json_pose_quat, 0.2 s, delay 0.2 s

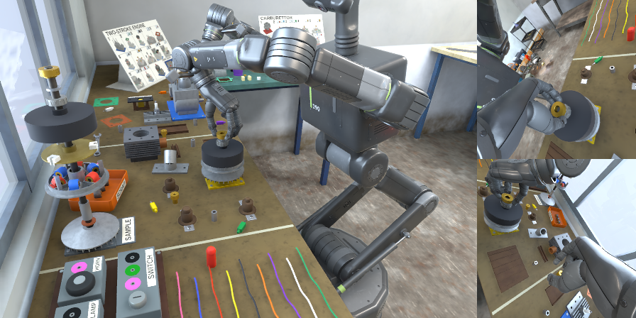R 394 -282 205, 0 0 -100, 91 42 0, 11, tips 15 28 124, 15 65 125, 6 43 74, -10 40 66, -21 39 59. L 440 -27 145, 0 0 -100, 58 -81 0, 28, tips 15 -26 125, 24 -68 125, 6 -68 125, -10 -43 56, -22 -42 51. Base. Camera 779 758 555, -39 -78 -50, -90 44 1
{"right": {"position": [0.394, -0.282, 0.205], "rotation": [0.001, -0.538, -0.843, -0.002], "gripper": 0.011, "thumb": [0.015, 0.028, 0.124], "index": [0.015, 0.065, 0.125], "middle": [0.006, 0.043, 0.074], "ring": [-0.010, 0.040, 0.066], "little": [-0.021, 0.039, 0.059]}, "left": {"position": [0.440, -0.027, 0.145], "rotation": [0.000, -0.952, -0.306, 0.002], "gripper": 0.028, "thumb": [0.015, -0.026, 0.125], "index": [0.024, -0.068, 0.125], "middle": [0.006, -0.068, 0.125], "ring": [-0.010, -0.043, 0.056], "little": [-0.022, -0.042, 0.051]}, "base": [0.000, 0.000, 0.000]}

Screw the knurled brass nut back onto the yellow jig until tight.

{"left": {"position": [0.439, -0.027, 0.146], "rotation": [0.002, -0.951, -0.308, 0.000], "gripper": 0.039, "thumb": [0.015, -0.019, 0.125], "index": [0.024, -0.074, 0.125], "middle": [0.006, -0.073, 0.125], "ring": [-0.010, -0.041, 0.058], "little": [-0.022, -0.041, 0.054]}}
